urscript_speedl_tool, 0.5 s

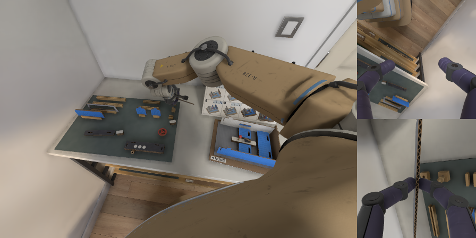R -7 524 554, 25 78 58, -32 63 -71, 0, tips 0 -8 146, 0 8 146. L -339 147 -92, -1 100 0, -87 -1 -49, 60, tips 0 39 146, 0 -38 146. Base. Head -31 52. Camera 650, 0 78 62, 100 0 0

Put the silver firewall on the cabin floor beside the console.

speedl(in_tool([0.027, 0.002, -0.008, -0.07, 0.00, -0.18]), a=5) # right
rq_move(254) # right
set_thumb([0.000, 0.000, 0.000]) # right
set_index([0.000, 0.000, 0.000]) # right
speedl(in_tool([0.000, 0.001, 0.000, 0.00, 0.00, 0.00]), a=5) # left
rq_move(133) # left
set_thumb([0.000, 0.000, 0.000]) # left
set_index([0.000, 0.000, 0.000]) # left
set_base([0.000, 0.000, 0.000])
set_head([0.00, 0.00])
